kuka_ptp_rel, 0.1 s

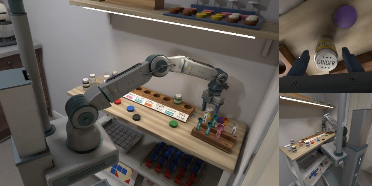R joints 3 61 -22 50 19 71 -22, 736 -143 898, 0 -1 -100, 3 -100 1, 66. Torso joints 496. Base. Camera -135 -684 1544, 50 71 -50, 84 -55 6

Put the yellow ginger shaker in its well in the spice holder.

PTP_REL {A1 0.00, A2 0.05, A3 0.01, A4 -0.04, A5 0.00, A6 0.01, A7 0.01}
GRIP(25.9)
